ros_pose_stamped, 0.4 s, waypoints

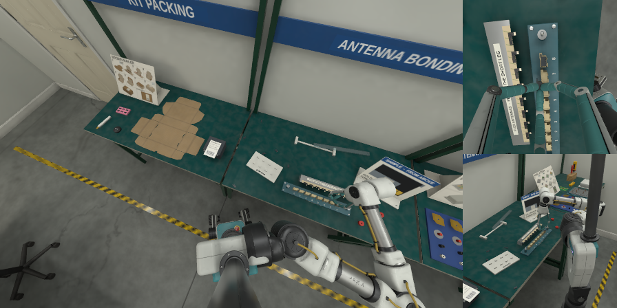R 167 -609 67, 1 0 -100, -42 91 -1, 3, tips 0 -9 199, 7 4 199, -6 4 199. Base. Camera 126 -20 970, 41 -6 -91, -16 -99 -1
pose: {position: {x: 0.1666, y: -0.6086, z: 0.0666}, orientation: {x: -0.217, y: 0.976, z: -0.002, w: 0.004}}
gripper: {position: 0.0033}
thumb: {thumb_x: 0.0000, thumb_y: -0.0093, thumb_z: 0.1990}
index: {index_x: 0.0067, index_y: 0.0043, index_z: 0.1989}
middle: {middle_x: -0.0060, middle_y: 0.0035, middle_z: 0.1988}
base: {forward: 0.0000, left: 0.0000, turn_left: 0.000}

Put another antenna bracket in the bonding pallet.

pose: {position: {x: 0.1493, y: -0.6099, z: 0.0528}, orientation: {x: -0.262, y: 0.965, z: 0.000, w: 0.000}}
gripper: {position: 0.0007}
thumb: {thumb_x: 0.0000, thumb_y: -0.0078, thumb_z: 0.1986}
index: {index_x: 0.0055, index_y: 0.0029, index_z: 0.1988}
middle: {middle_x: -0.0059, middle_y: 0.0029, middle_z: 0.1980}
base: {forward: -0.0001, left: 0.0003, turn_left: 0.000}
